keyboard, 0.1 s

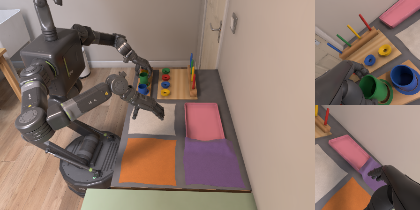R -68 679 688, 0 100 0, 99 0 12, 96, tips 15 -12 123, 21 106 124, 4 106 125, -13 107 122, -28 104 102. L -116 801 1174, 0 100 1, -100 0 -3, 46, tips 15 -15 125, 24 -77 125, 6 -75 125, -10 -43 56, -22 -42 51. Base. Camera 891, -2 67 74, 100 4 0

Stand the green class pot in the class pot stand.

L> a1 f3 w1 x15
